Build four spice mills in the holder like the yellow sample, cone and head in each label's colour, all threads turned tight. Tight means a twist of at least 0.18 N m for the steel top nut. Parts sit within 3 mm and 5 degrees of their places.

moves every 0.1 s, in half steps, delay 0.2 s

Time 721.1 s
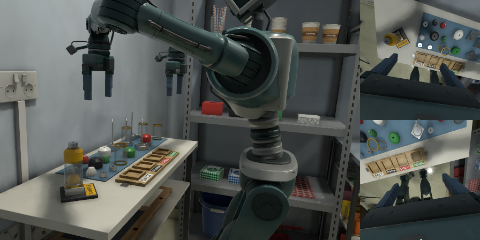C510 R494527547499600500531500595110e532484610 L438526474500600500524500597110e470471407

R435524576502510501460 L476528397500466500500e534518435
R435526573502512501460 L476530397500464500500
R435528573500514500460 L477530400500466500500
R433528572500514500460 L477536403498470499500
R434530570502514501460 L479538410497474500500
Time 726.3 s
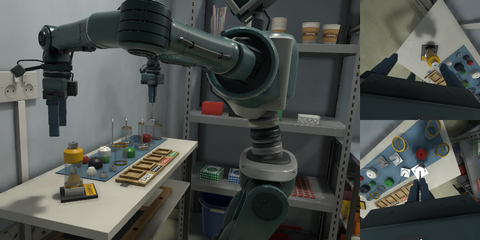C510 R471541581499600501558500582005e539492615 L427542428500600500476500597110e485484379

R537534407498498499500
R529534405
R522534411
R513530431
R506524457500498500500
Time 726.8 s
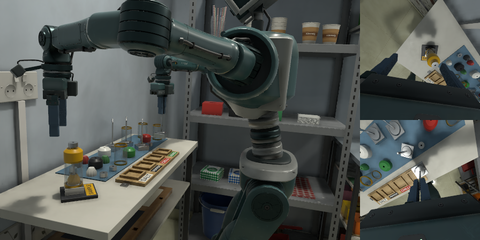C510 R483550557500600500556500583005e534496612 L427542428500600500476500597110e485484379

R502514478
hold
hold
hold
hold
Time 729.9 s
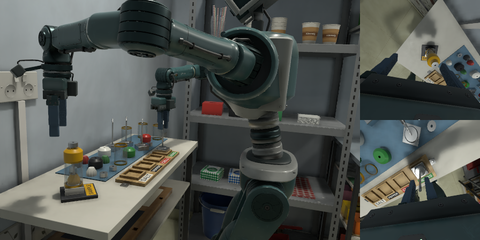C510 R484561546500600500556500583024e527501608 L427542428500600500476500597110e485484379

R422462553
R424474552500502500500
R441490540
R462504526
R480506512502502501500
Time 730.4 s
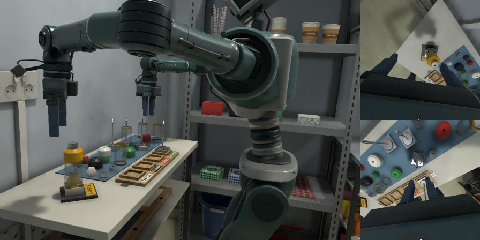C510 R466551558500600500558500581028e525496606 L427542428500600500476500597110e485484379

hold
hold
hold
hold
R502510501
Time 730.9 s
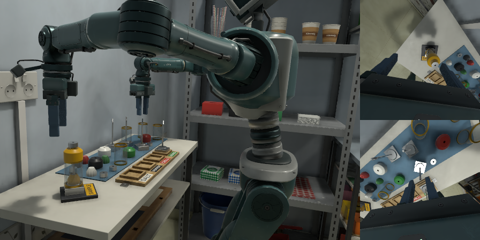C510 R461551562500600500559500581028e523496605 L427542428500600500476500597110e485484379

R503522500
R501536498
R500544500
R500542500
R500536500
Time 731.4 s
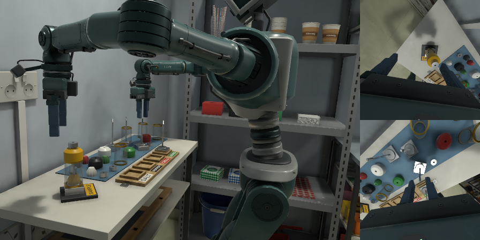C510 R461556562500600500559500581028e523498605 L427542428500600500476500597110e485484379

R500524500
R500516500
hold
hold
R500498500500500500472
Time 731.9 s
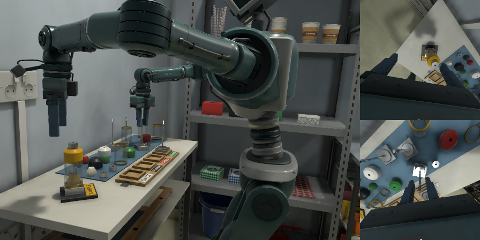C510 R461564562500600500559500581028e523502605 L427542428500600500476500597110e485484379

hold
R500500500
hold
hold
hold
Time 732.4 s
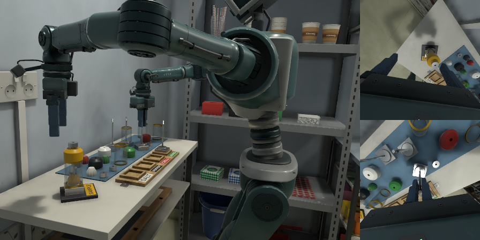C510 R461564562500600500559500581006e523502605 L427542428500600500476500597110e485484379

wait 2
R503480492500494500500
R509460482500486500500
R515450461500476500500e494470498
R523450445500468500500 Le503490500
R524460440500464500500
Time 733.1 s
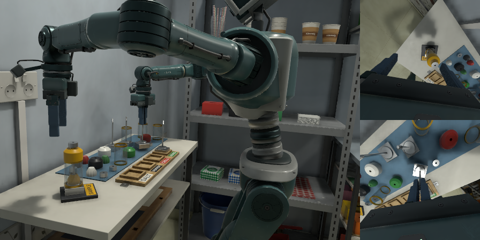C510 R462560560500600500555500584005e523501605 L427542428500600500476500597110e485484379

R524470440500464500500
R527482443498464499500
R526484441498464499500
R524490440500464500500
R525494439500464500500
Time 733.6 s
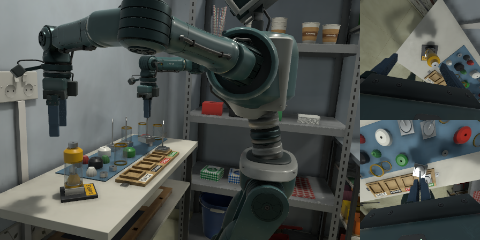C510 R469551544500600500525500597005e519495601 L427542428500600500476500597110e485483380

R529504434500466500500
R530516432498468499500
R521526450498476499500
R512530471499484502500
R506520489
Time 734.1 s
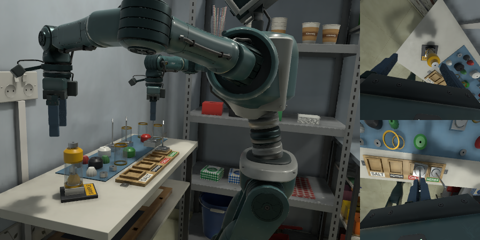C510 R477551527500600500491500600005e511495594 L427542428500600500476500597110e485483380

hold
R500500500
hold
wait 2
R502506501
R503514500
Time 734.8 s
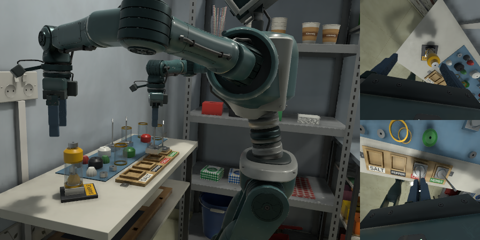C510 R478555523499600500484500599005e510498592 L427542428500600500476500597110e485483380

R503516500
R501514498
R500512500
R500512500
R500512500
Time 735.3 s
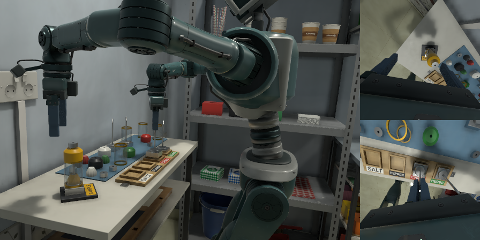C510 R479559523499600500484500599005e510500592 L427542428500600500476500597110e485483380

R500512500
R500510500
R500508500
hold
hold
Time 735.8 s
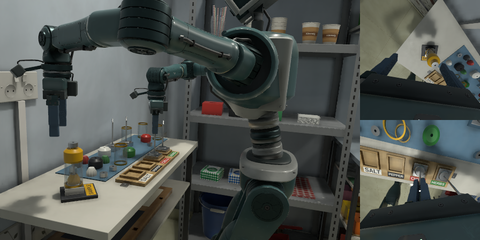C510 R479562523499600500484500599005e510501592 L427542428500600500476500597110e485483380

R500502500500500500519
hold
hold
hold
hold
hold
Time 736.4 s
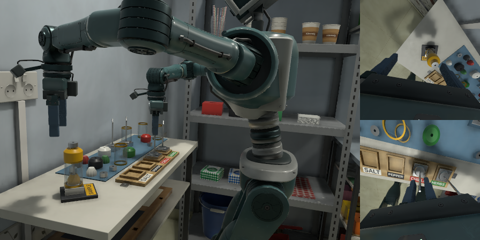C510 R479563523499600500484500599024e510502591 L427542428500600500476500597110e485483380

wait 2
R500478500
R500454500
R499440502
R495438506500502500500
R479454527501506498500
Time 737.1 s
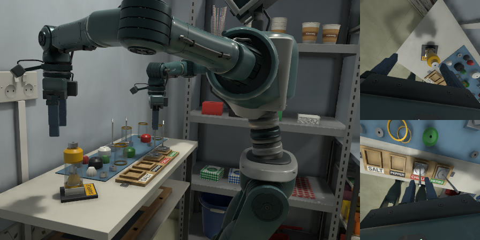C510 R479556523499600500484500599024e510499592 L427542428500600500476500597110e485483380

R460472550500510497504
R446486569498516499500
R437492580500522500500
R436498582502524501500
R436502582502526501500
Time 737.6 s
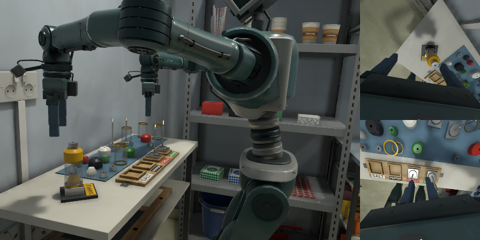C510 R469547535500600499495501600028e513494596 L427542428500600500476500597110e485483380

R436506582500526500500
R436508582500526500500
R437510580502524501500
R441514575502518501500
R453518557502512501500
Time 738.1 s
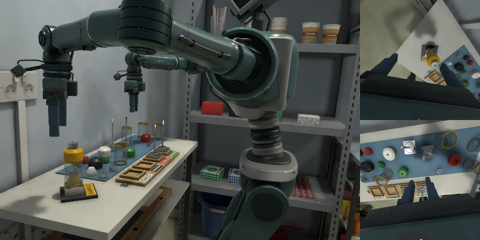C510 R451547558500600499519501598028e515495598 L427542428500600500476500597110e485483380

R470518535502508501500
R486512514
R496504505
hold
hold
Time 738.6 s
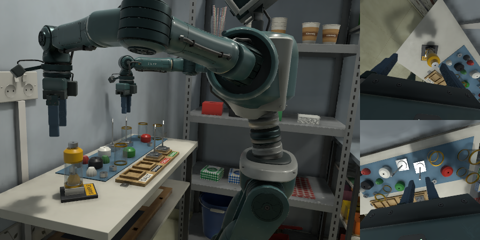C510 R442551569500600500528500596028e513497595 L427542428500600500476500597110e485483380

R501510498
R501522498
R500534500
R500542500
R500542500
R500536500
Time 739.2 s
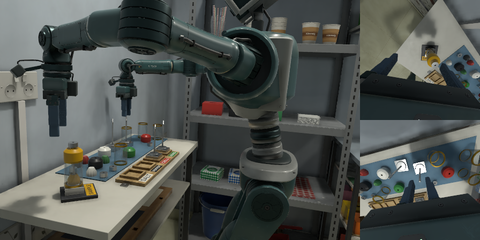C510 R442555569500600500528500596028e513499595 L427542428500600500476500597110e485483380

R500526500
R500516500
hold
hold
R500498500500500500472
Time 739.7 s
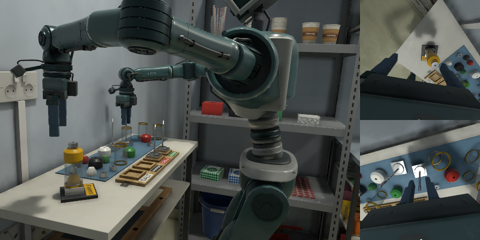C510 R442564569500600500528500596028e513503595 L427542428500600500476500597110e485483380

hold
R500500500
hold
hold
hold
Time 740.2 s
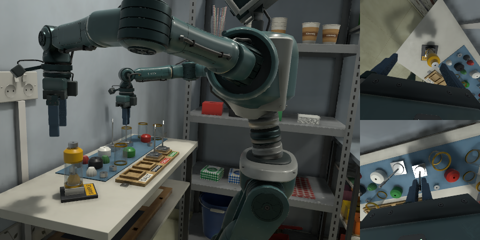C510 R442564569500600500528500596006e513503595 L427542428500600500476500597110e485483380

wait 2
R500480500
R501460498
R506452487
R514452470
R523452445
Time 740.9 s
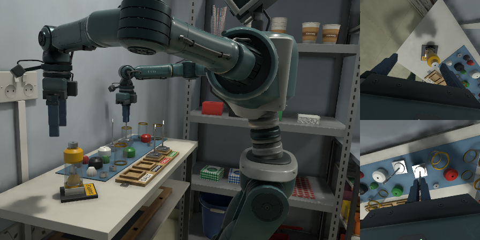C510 R442560569500600500528500596005e513501595 L427542428500600500476500597110e485483380

R531454425
R534458415e492474491 Le500498500
R537460412
R539466411
R538470410500502500500
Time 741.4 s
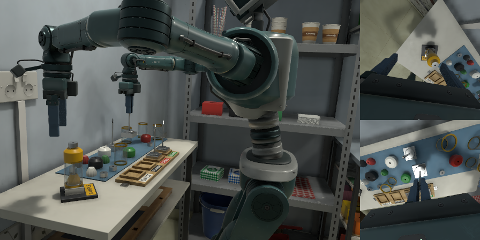C510 R449548553500600500528500596005e512495595 L427542428500600500476500597110e485483380

R538474410
R539480409
R540486407
R540494407
R539508409
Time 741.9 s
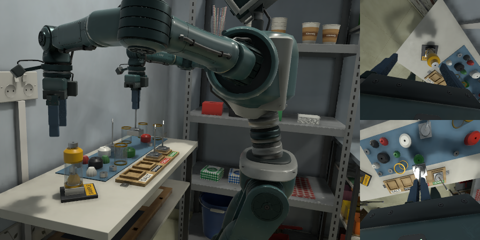C510 R460540528499600501529500596005e507490587 L427542428500600500476500597110e485482380

R535524413
R531548428
R525564446
R514560470498502499500
R504544488
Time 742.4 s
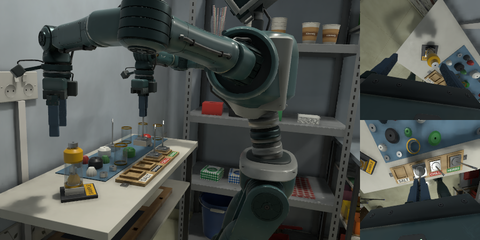C510 R470545504499600501529500596005e500493574 L427542428500600500476500597110e485482380

R502524497
hold
hold
hold
hold
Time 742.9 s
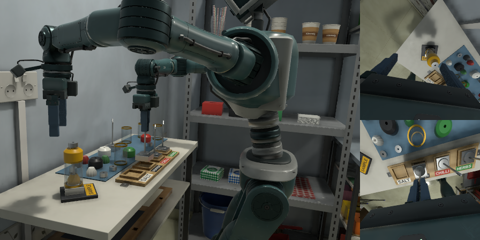C510 R472556500500600500529500596005e499498571 L427542428500600500476500597110e485482380

R499506502500498500500
R499512502
R500514500
R500514500
R501514498
R500512500
R500512500
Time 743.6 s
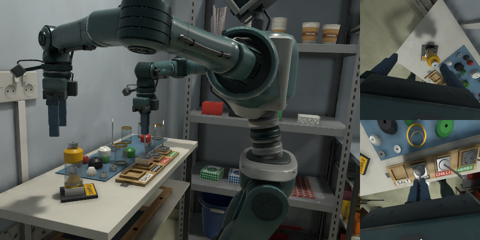C510 R472559500500600500529500596005e499500571 L427542428500600500476500597110e485482380

R500512500
R500510500
R500508500
hold
hold
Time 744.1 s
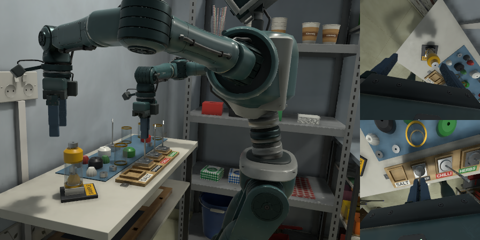C510 R472562500500600500529500596005e499501571 L427542428500600500476500597110e485482380

hold
R500502500500500500519
hold
hold
hold
hold
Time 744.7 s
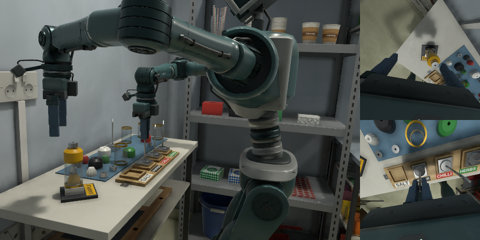C510 R472563500500600500529500596015e499502571 L427542428500600500476500597110e485482380

hold
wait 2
R485488506
R466478514
R443474527
R427476537
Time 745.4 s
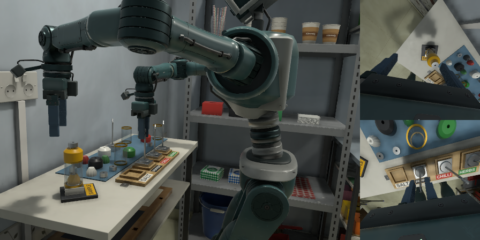C510 R469561501500600500529500596024e499501571 L427542428500600500476500597110e485482380

R422476548
R423478556500498500504
R429482564
R434484570
R441484575
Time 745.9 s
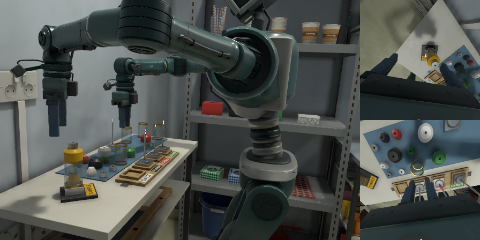C510 R450554513500600500528500596028e499498571 L427542428500600500476500597110e485482380

R445486579
R453488582
R459490587
R468494589
R476498585
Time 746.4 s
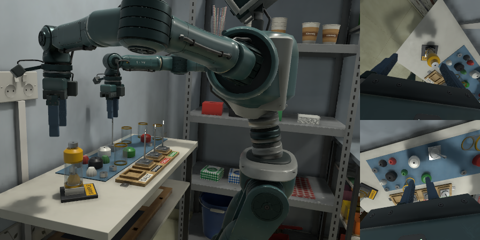C510 R435550535500600500528500596028e500496573 L427542428500600500476500597110e485482380

R486504566
R495508542
R500508520
hold
R500500500
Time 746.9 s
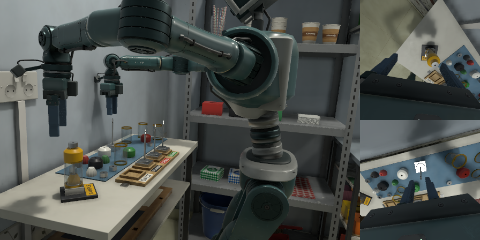C510 R430551553500600500528500596028e501496578 L427542428500600500476500597110e485482380

hold
R500500500
R501510498
R501522498
R501534498
R501542498
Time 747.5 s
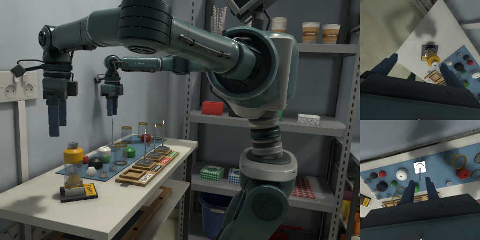C510 R430552553500600500528500596028e502496578 L427542428500600500476500597110e485482380

R501542498
R500536500
R500526500
R500514500
R500506500
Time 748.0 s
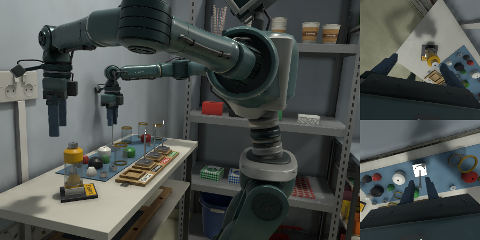C510 R431563553500600500528500596028e502501578 L427542428500600500476500597110e485482380

hold
R500500500500500500472
R500500500
hold
hold
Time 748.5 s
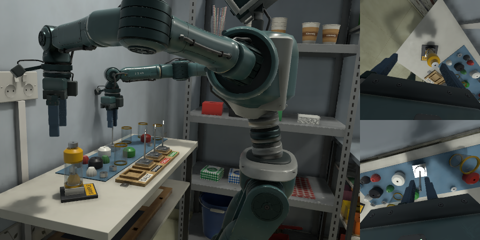C510 R430564553500600500528500596021e502502577 L427542428500600500476500597110e485482380

hold
hold
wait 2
R502478497
R505452491
R510430475
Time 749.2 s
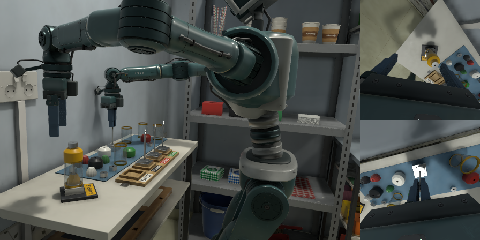C510 R431564553500600500528500596005e502502577 L427542428500600500476500597110e485482380

R520420455500498500500
R528426435
R535442423500498500500
R540456414
R541466410
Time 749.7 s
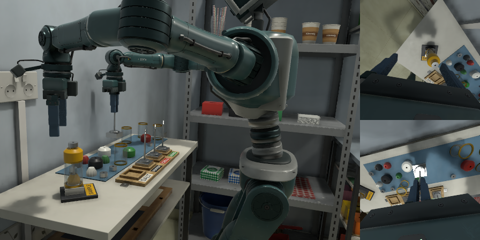C510 R436545541500600500527500596005e502494579 L427542428500600500476500597110e485482380

R542476408498498499500
R542484408
R541492405500498500500
R543498404500496500500
R544506405
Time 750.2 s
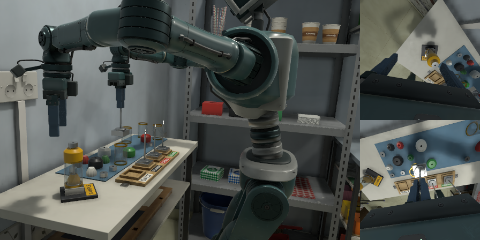C510 R447538516500600500525500597005e499489572 L427542428500600500476500597110e485482380

R543512407
R541522410500498500500
R539532411
R539546419
R532554431
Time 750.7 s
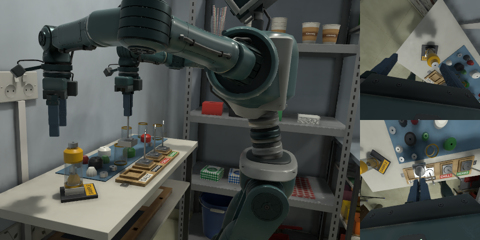C510 R459542490500600501523499597005e495490558 L427542428500600500476500597110e485482380

R520552455
R510542480
R504522495
R500506500500498500500
hold
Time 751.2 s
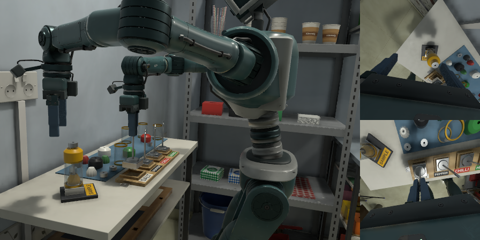C510 R465555477500600500523500597005e494497547 L427542428500600500476500597110e485482380

hold
hold
R503506500
R503512500
R501514498
R500514500
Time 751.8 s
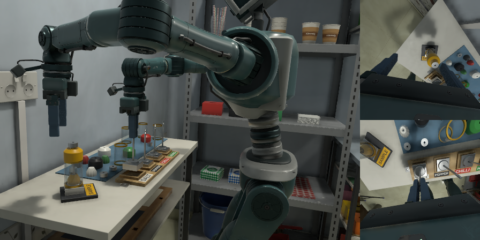C510 R466556477500600500522500598005e494498547 L427542428500600500476500597110e485482380

R500514500
R500514500
R500512500
R500510500
R500508500
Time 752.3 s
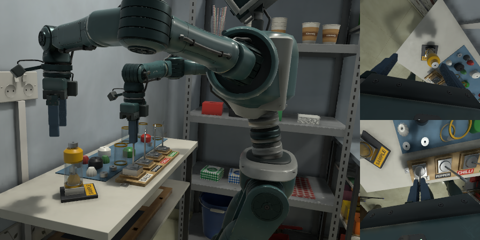C510 R466561477500600500522500597005e494500547 L427542428500600500476500597110e485482380

R500508500
hold
hold
R501502498500500500519
hold
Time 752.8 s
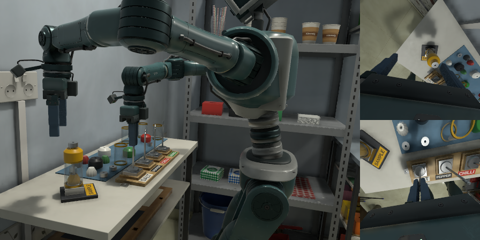C510 R465562477500600500522500597005e494501547 L427542428500600500476500597110e485482380

hold
hold
hold
hold
R499476502
R499452502
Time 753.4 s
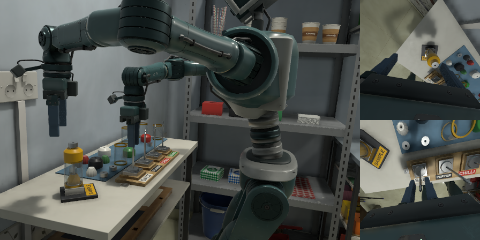C510 R466563477500600500522500597024e494501546 L427542428500600500476500597110e485482380

R500440503
R501440511 L500498503500500500460
R505454539500502500500 L502488517501500498460
R507472569500506500500 L503478538501500496460
R509482591500508500500 L504480569501500493460
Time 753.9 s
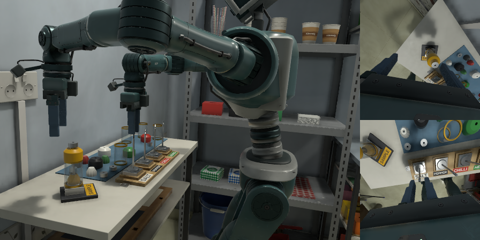C510 R466551478500600500522500597024e494495548 L427542428500600500476500597109e485482380

R512486601500510500500 L505490593503500490460
R511488605498512499500 L509506601504500485500
R510490604500514497500e537486592 L510518600505500481500
R511490603501514498500e542486586 L509532596505500481500
R511490603503514500500 L508544590505500481500
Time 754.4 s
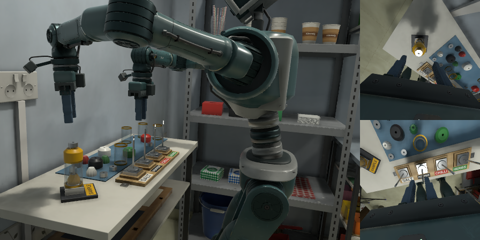C510 R468545502499600499530501595024e499492572 L429539447509600502476500597064e476480392

R511492605500516500500 L508558583505500481500
R511494605500516500500 L509572573506500482500
R511494603501516498500 L507582559506500482500
R511494603501516498500 L505588545506500482500e481552556
R511494603501516498500 L504592531504500485500e488552551
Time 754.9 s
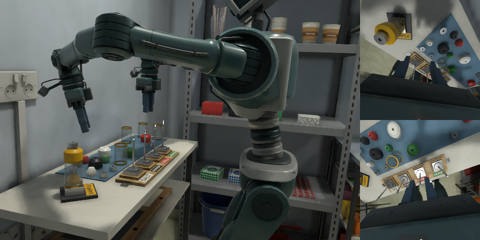C510 R471543532499600499544501590024e513490595 L432553472528596506476500597051e465487412

R512496604500516500500 L504592521503500490500
R511496605500518500500 L503574510503500492500
R510496604503516500500 L500548503
R511496603503514500500 L500524500501500498500
R511498603500514500500
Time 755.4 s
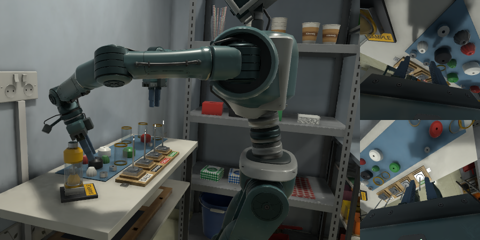C510 R474541561500600499558501582024e532491611 L433577480540591510476500597051e462502425

R510500604500514500500
R511500605500512500500
R511502603500512500500
R510504597501510498500 L500500500
R507508575503506500500e523496506
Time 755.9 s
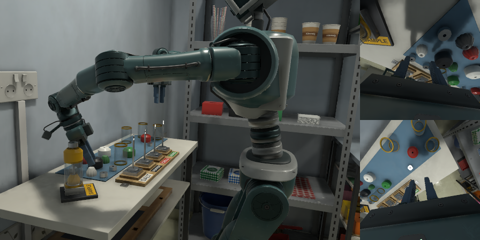C510 R477540590500600499568501573024e548492618 L433580480541591510476500597051e462504426

R504510549502504501500
R501504524
hold
R500500500
hold
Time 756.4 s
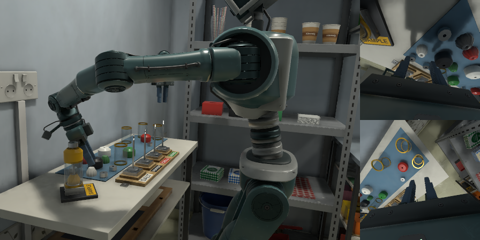C510 R479542608500600500572501569024e554492620 L433580480541591510476500597051e462504425

hold
L500508500
L500516503
L500526503
L500532500
L500534500
